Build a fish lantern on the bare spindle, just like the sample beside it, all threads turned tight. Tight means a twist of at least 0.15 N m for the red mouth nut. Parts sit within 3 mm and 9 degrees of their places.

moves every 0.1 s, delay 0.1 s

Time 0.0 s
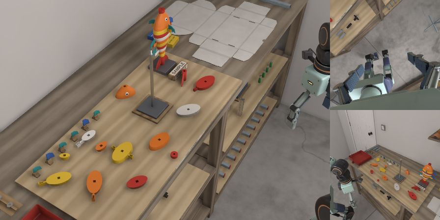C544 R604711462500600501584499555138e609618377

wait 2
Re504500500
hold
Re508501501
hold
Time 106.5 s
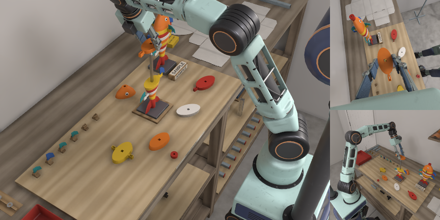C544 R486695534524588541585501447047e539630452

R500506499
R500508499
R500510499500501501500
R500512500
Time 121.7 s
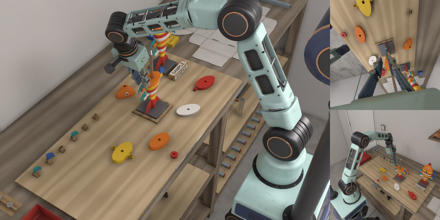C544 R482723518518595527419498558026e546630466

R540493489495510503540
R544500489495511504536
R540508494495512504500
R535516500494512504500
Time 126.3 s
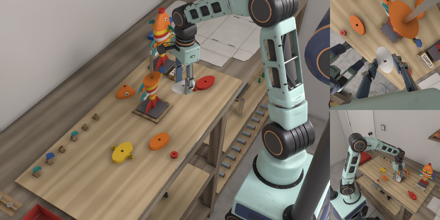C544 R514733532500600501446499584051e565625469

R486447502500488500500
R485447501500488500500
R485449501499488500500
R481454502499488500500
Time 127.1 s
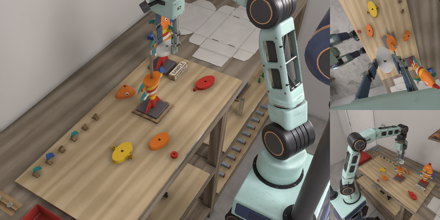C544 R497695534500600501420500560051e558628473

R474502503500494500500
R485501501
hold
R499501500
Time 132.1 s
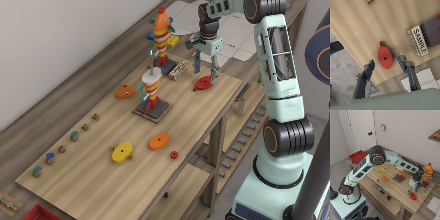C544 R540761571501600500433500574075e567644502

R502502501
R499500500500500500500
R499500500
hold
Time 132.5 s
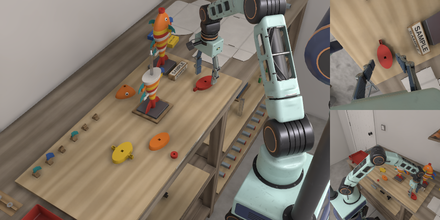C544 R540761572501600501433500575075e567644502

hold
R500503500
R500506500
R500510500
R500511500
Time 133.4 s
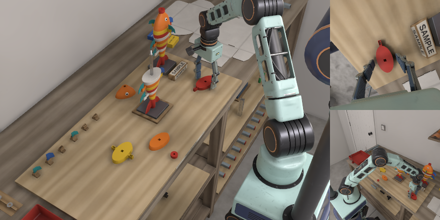C544 R540768572501600500433500575075e566647504

hold
hold
R500500500500500500473
hold
hold
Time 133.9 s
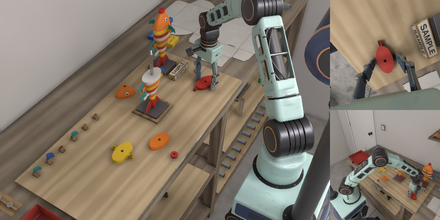C544 R540768572501600501433500575072e566647505

hold
hold
hold
hold
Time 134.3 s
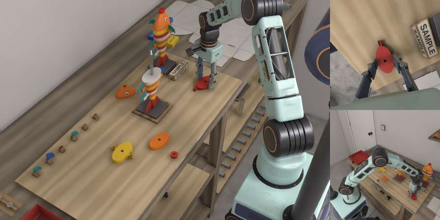C544 R540768572501600501433500575052e566647505

hold
R500496500
R500491500
R499483500500502500500
R499477499500505500500
R497473498500509500500
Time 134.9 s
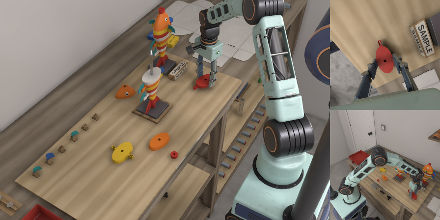C544 R540763572501600501435500576052e566644502

R496473497500513500500
R496474497500516500500
R495474497499518500500
R495475496499518500500
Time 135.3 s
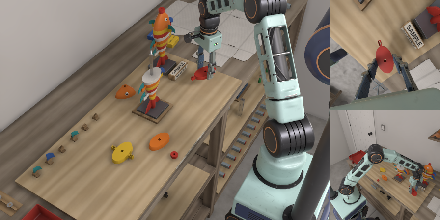C544 R539751570500600501452499588052e565640496

R495475497500518500500
R495474497500519500500
R495474496500519500500
R495475496500518500500
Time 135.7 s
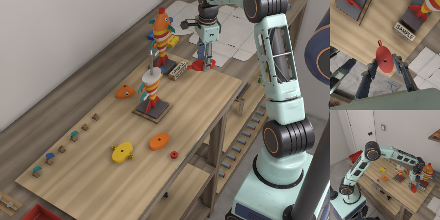C544 R536740569500600501479499598052e564636491

R494475497500518500500
R495474497499519500500
R495475496499519500500
R495474496500519500500
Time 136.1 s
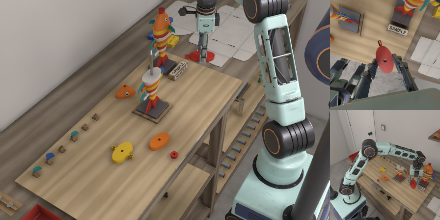C544 R534729567500600500507500600052e563634487

R495475496500518500500
R495474497500519500500
R495475497500519499500
R494474497500518500500
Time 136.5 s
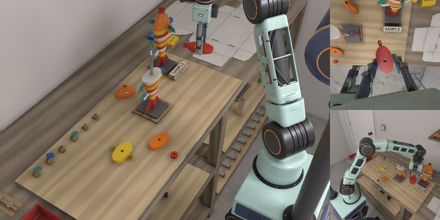C544 R532718566500600501535499594052e562632484

R494474496500519500500
R495475496499519500500
R495474497499519500500
R495475497500518500500
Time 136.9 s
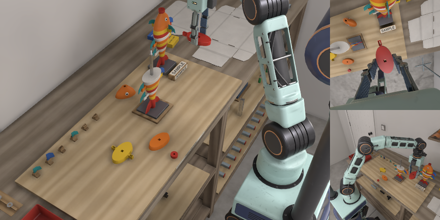C544 R529706564500600501560500580052e561631482

R494475496500519500500
R492479494500519500500
R490484493500518500500
R485490490500518500500
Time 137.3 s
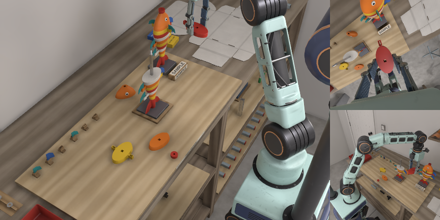C544 R526697562500600501580500560052e560631480

R482495487500519500500
R479498485500519500500
R479500485500518500500
R479501485500518500500
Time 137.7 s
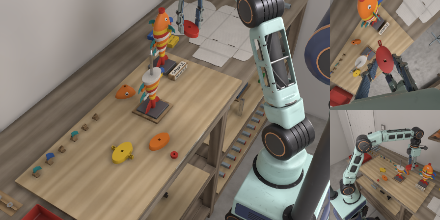C544 R518694556500600501593500535052e557630477

R478501485499519500500
R478501484499519500500
R479501485500519500500
R479501485500519500500
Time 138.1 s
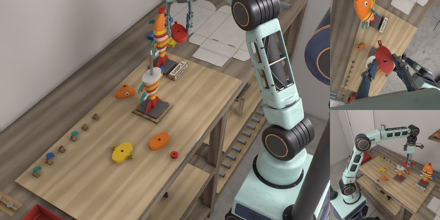C544 R510695551500600500599500511052e554630475

R479501485500519501500
R478501485500518501500
R478500484500518500500
R478500484500519500500
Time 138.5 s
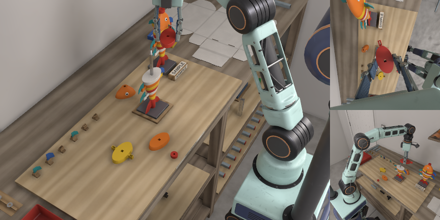C544 R499695544500600501598501480052e550630471

R478501485500519500500
R481501486500517500500
R483501487500515500500
R487500491500511500500
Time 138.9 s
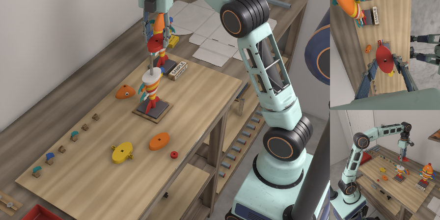C544 R490696537500600501589500454052e546631469

R492500495500507501500
hold
R500500500500501500500
hold
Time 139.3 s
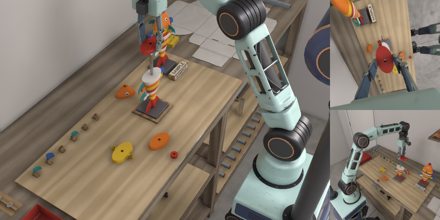C544 R487696535499600501585501447052e545631468

R500500500
hold
R500500500
R500502500
R500504500
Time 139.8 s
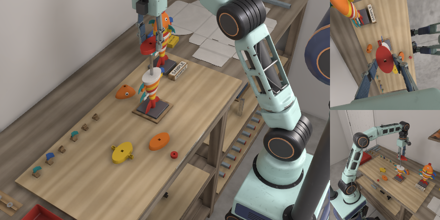C544 R487696535500600501584501446052e545631468

R500506499
R500507499500500501500
R500509500
R500511500
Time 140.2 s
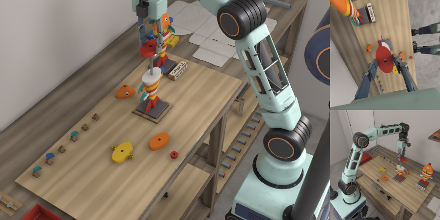C544 R487699535499600501584501446052e545631468

R500513500
R500516499
R500521500
R500528500
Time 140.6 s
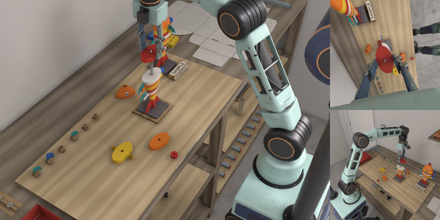C544 R487706535499600501584501446052e545631468

R500532500
R500533500
R500530500
R500524500
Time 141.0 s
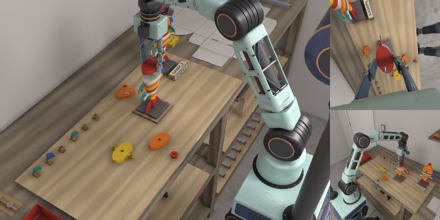C544 R487720535499600501584501446052e543632469

R500516500
R500509500
R500504500500500500517
hold
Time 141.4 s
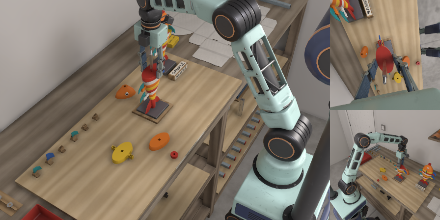C544 R487725535499600501584501446052e542633469

hold
hold
hold
hold
R498498497
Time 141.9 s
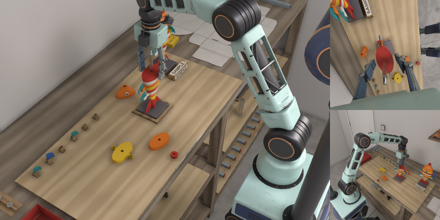C544 R487725535499600501584501446069e542633469

R495494493
R491490485
R488489479
R486495473
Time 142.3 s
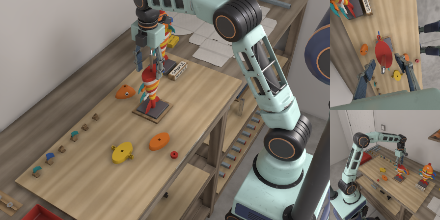C544 R484722530499600501584501446069e543632466

R484505469
R484518465
R485529463500500500540
R485535462
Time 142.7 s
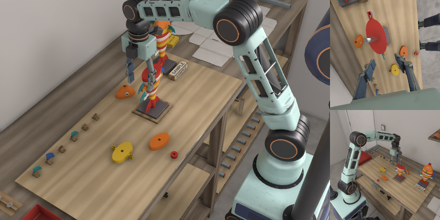C544 R476728515499600501584502446070e541631461

R485537462500499500500
R485537462
R485537462
R485536463
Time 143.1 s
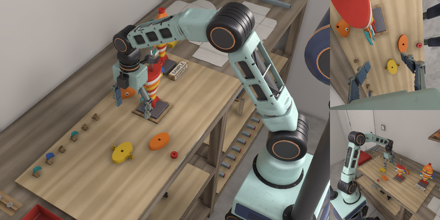C544 R469744499499600501585502447109e536633456

R485536463
R486533466500499500500
R488529469
R491522477
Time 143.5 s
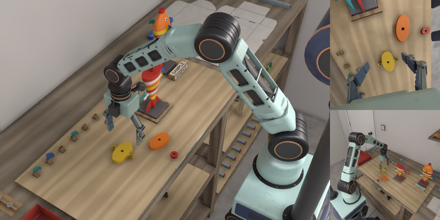C544 R463759484499600501585501448109e528638452

R494513486
R497506494499500500500
hold
hold
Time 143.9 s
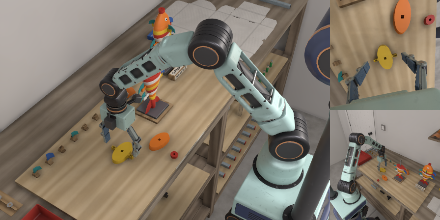C544 R461763480500600501585501448109e525640451

hold
R500503500
R500506500
R500509500
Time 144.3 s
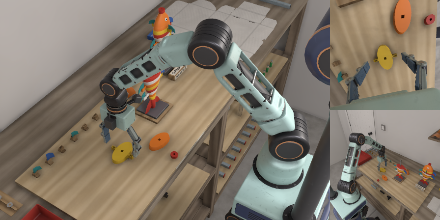C544 R461764480499600501585501448109e525640451

R500510500
R500510500
R500509500
R501506500
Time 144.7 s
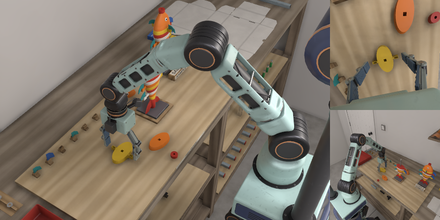C544 R461768480499600501585501448109e523642452

R501504500
hold
hold
R499500501500500500473
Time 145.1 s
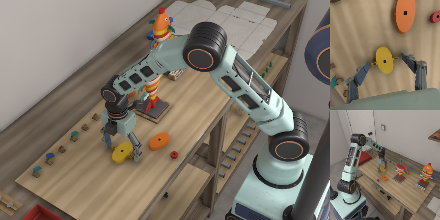C544 R461769480499600501585501448109e523642452

hold
R500500500
hold
hold
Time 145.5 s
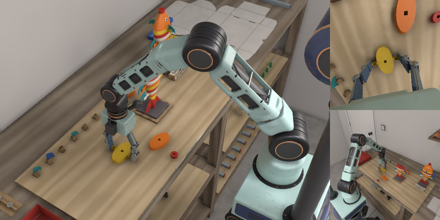C544 R461769480500600501585501448087e523642452

hold
R500499500
R500496500
R500491501
R501484502
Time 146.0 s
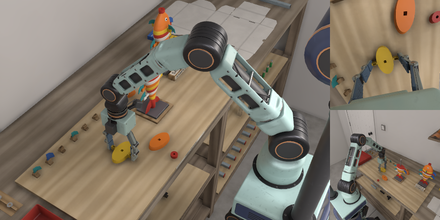C544 R461767480499600501585501448087e523641452

R504477505
R508469510
R512464515
R515460520
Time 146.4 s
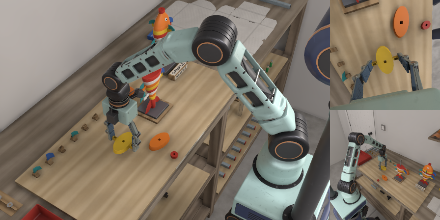C544 R464755484499600501585501448087e531636452

R517459524
R518459525
R519459525
R520459526
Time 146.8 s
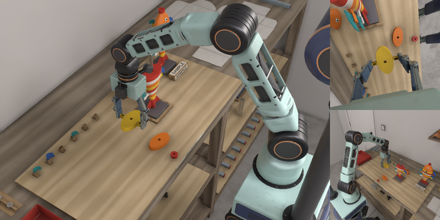C544 R473737495499600501585501448087e541629453

R518460525
R518460525
R518459525500501499500
R518460525
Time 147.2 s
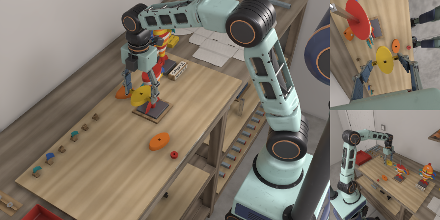C544 R481719505499600501585501447087e549626454

R518459526
R518461525
R516464526
R510470531
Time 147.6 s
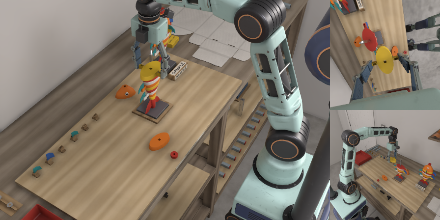C544 R489702516500600501585501447087e553624456

R503480534
R495491535
R491498532
R491501525
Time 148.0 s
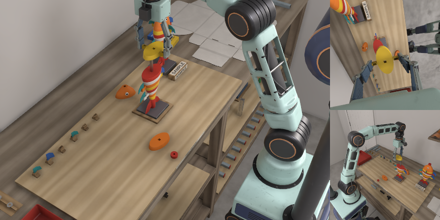C544 R489696531500600500585500447087e546629465

R494502517501501501500
R497501508
hold
hold
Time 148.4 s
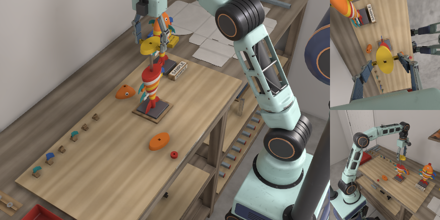C544 R487697535500600501584501446087e544632468

hold
R500501500
R500502500500500499500
R500504500500500498500
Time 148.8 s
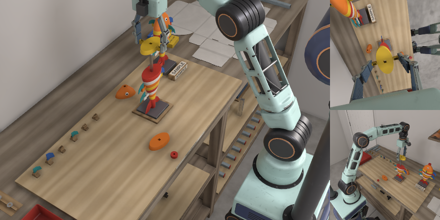C544 R487697535500600501584500446087e544632468

R499507499500500498500
R500509499
R500510500500500499500
R500512500
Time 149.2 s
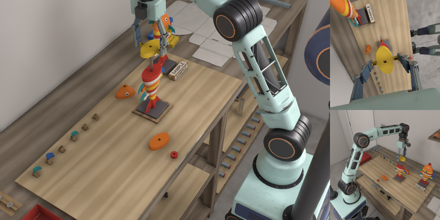C544 R487700535502600501584499446087e543632468

R500516500
R500521500
R500527500
R500531500
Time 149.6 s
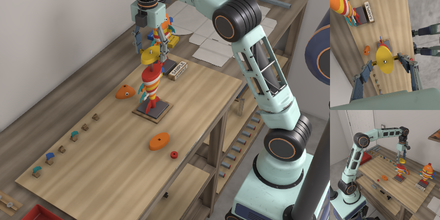C544 R487710535503600501584498446087e542633468

R500530500
R500525500
R500519500
R500511500
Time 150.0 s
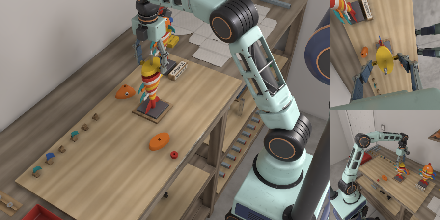C544 R487721535503600501584498446087e540634468

R500505500500500500517
hold
hold
R500500500
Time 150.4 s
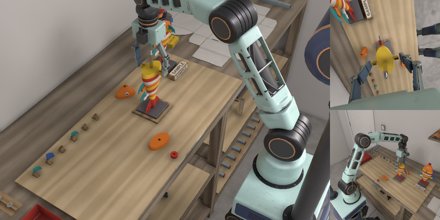C544 R487722535503600501584498446104e540634469

hold
hold
R498497497
R495494493
R492490486
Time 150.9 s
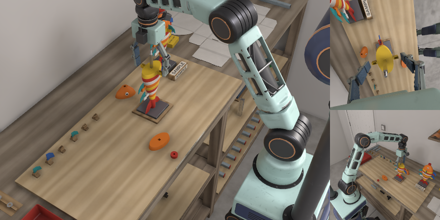C544 R486721534503600501584498446104e540634468

R489489480
R487495474500501500500
R486505470500502500469
R486518467500503500500
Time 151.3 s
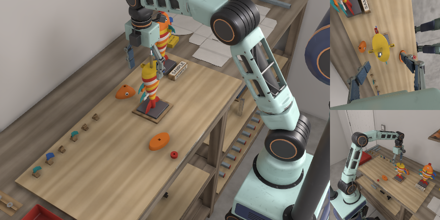C544 R480719523502600501584498445103e541632463

R487529465500504501500
R490535465500505501500
R494537466500505501500
R503538470500505501500
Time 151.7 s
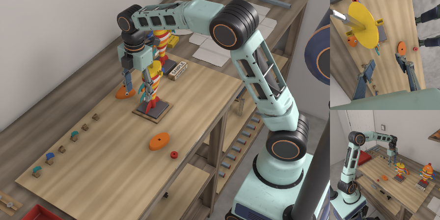C544 R476733509501600501580500439073e539631457

R512539473500505501500
R523538477500505501500
R529536481500505501500
R530533484499505501500
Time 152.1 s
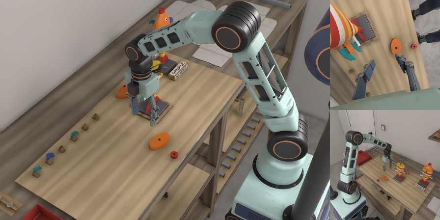C544 R484750498500600501575501433073e541629454

R527529486499504500500
R520522490500503500500
R513514494
R506506497
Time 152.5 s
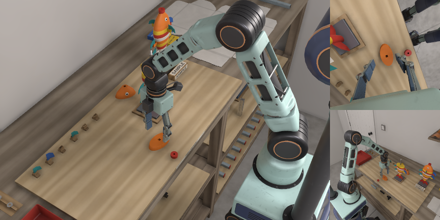C544 R492760494499600501572501430073e542629453

hold
hold
R500503500
R500507500
R500510500
